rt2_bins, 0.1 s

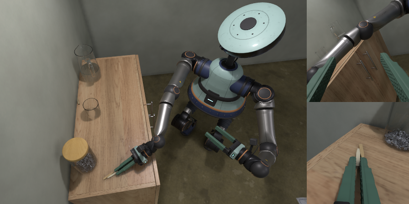R 808 -154 12, 89 -35 -30, -37 -93 0, 7. L 439 113 130, -23 -97 -7, -88 24 -40, 80. Camera 938 129 917, -49 -34 -80, -59 81 1

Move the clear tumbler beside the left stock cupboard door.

0 127 127 128 128 127 126 255 128 128 128 128 128 128 0
